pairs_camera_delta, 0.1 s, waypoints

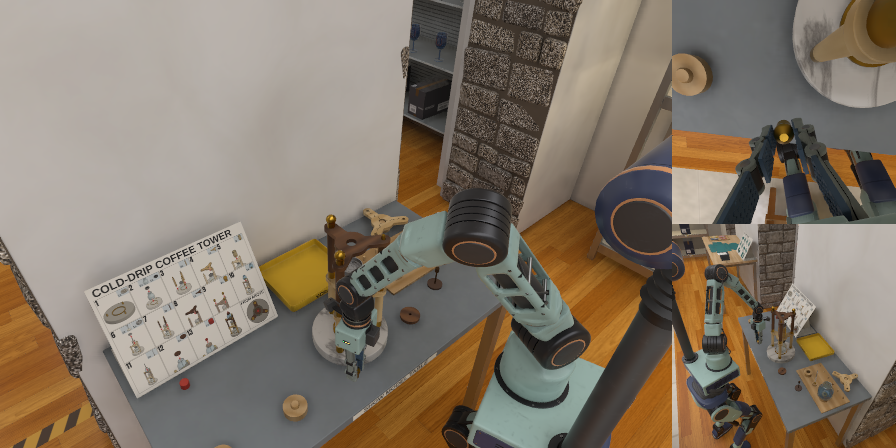R 47 349 1164, 1 78 62, 48 -55 69, 24. Base. Camera 1846, -1 -78 -62

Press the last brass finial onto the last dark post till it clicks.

position x=-9 y=-16 z=-24 rotation rx=+0.1 ry=+0.4 rz=+0.1 grip=-10 | base forward=+0 left=+0 turn_left=+0.0
